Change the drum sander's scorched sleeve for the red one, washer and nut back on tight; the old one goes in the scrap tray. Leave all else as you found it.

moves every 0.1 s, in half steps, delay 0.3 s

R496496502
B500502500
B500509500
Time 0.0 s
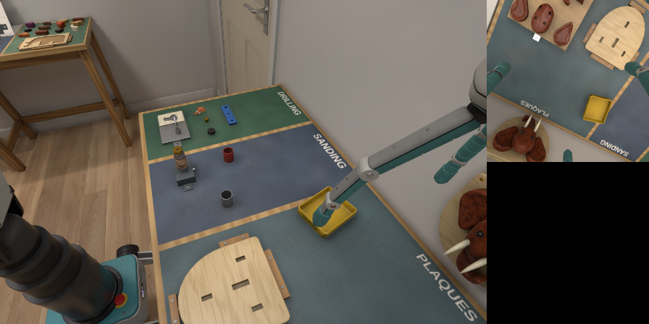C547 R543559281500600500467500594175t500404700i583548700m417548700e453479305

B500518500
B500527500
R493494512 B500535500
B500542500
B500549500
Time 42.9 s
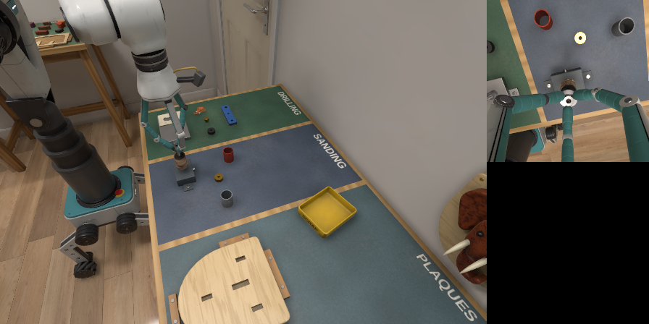C547 R456604364500600500459500409015t500488699i513508699m487507699e404468407

R502500408500504500500
R501528400500506500500
R502562408498506499500
R502594436498506499500
R500614467498506499500
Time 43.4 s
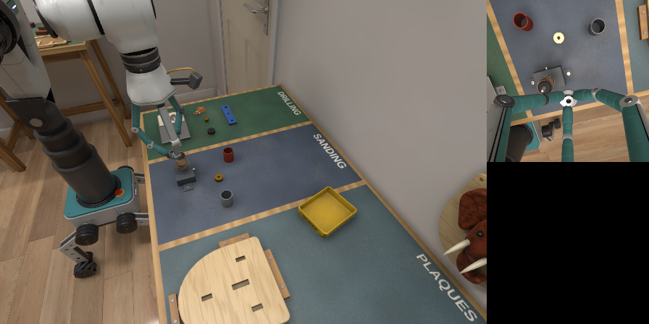C547 R457599350500600501457501410015t500488699i513508699m487507699e405468402

R496612489498506499500e559550430
R496598499e550546442
R496572502498502499500e537538453
R498546503e525528461
R498524503t500506498i492495497m508496497e515518474
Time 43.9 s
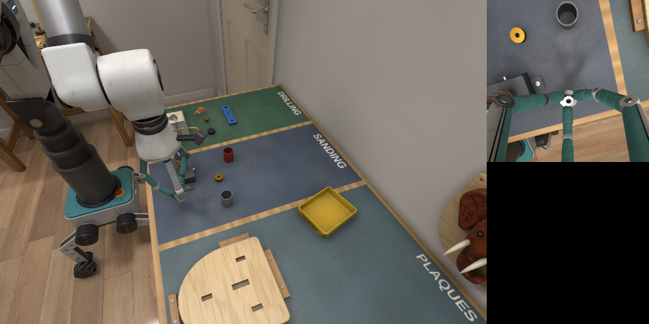C547 R457622339500600501453501412015t500488699i513508699m487507699e418475382

R496508502500498500500t500500499i497498498m503499498e509512485
Rt500493500i503502500m496502500
Rt500491500i505503500m494504500
R499496502t500492501i506504501
hold
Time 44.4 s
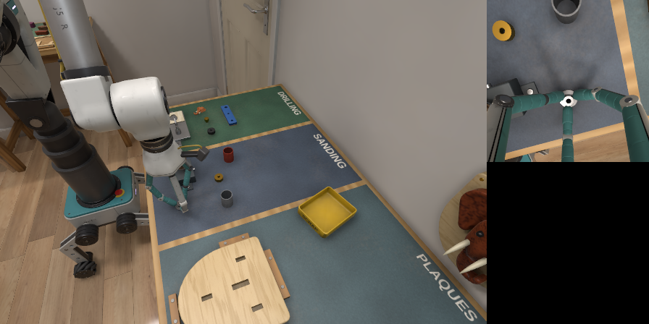C547 R457631339500600500453500412015t500487699i513507699m487507699e422480375

hold
hold
R497486500
R497470500t500497500i502501500m498501500
R496448502t500495500i504502500m496502500
R498428503
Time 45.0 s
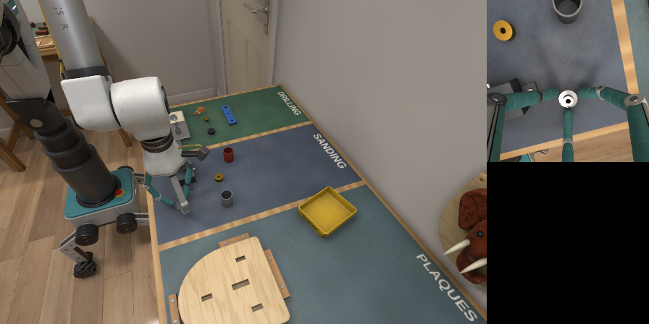C547 R457631339500600501453500412031t500478700i519511700m481511699e422480375

R498408506
R498394509
R495392529e460472578
R494404554
R493432581500502500500
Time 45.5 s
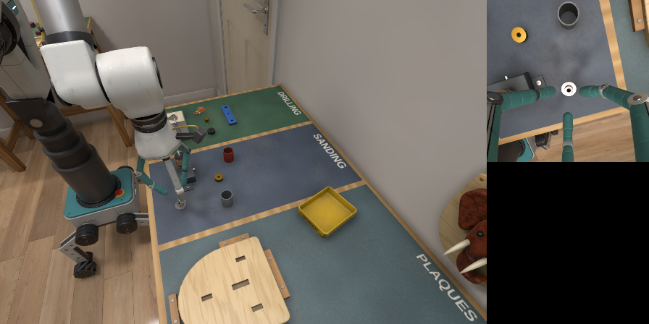C547 R457617339500600500453500412040t500473700i522513700m478513699e417475383

R493460594
R492486589
R493502575
R494522554
R497538536
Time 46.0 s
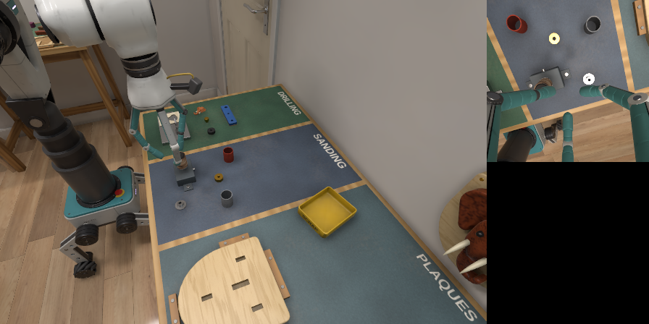C547 R456600354500600500453500412040t500473700i523513700m477513699e406468402

R497552520
R498558509t500503500i497498500m502499500
R498552503t500506500i495497500m504498500e537518475
R497540500
R497522500t500506500i495497500m504498500
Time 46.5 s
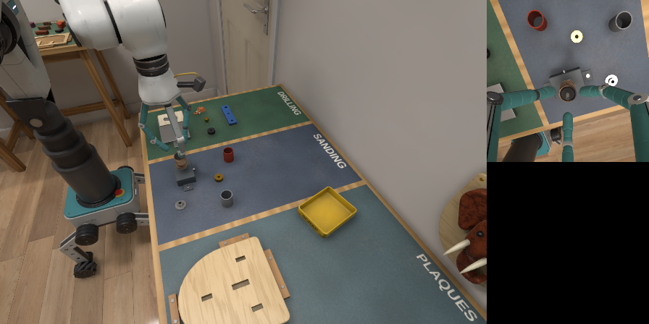C547 R456608364500600500453500412040t500473700i522513700m477513699e405470407

Rt500506500i495497500m504498500
Rt500506500i495497500m504498500
Rt500503498i495497498m504497498
Rt500507497i490494496m509494497
Rt500508497i489494495m511493496
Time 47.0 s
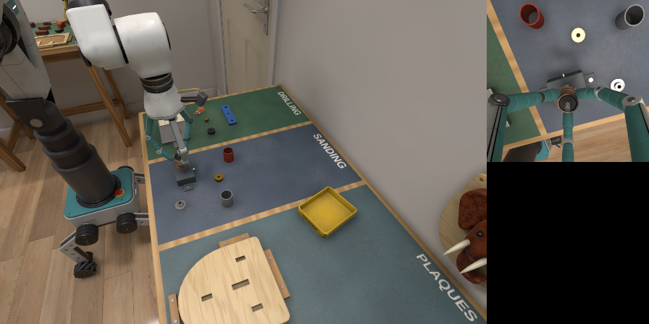C547 R456615364500600501453500412026t500481700i517510700m482511700e410472403

hold
R496490502m510494497
R496476502
R496460502
R498452503
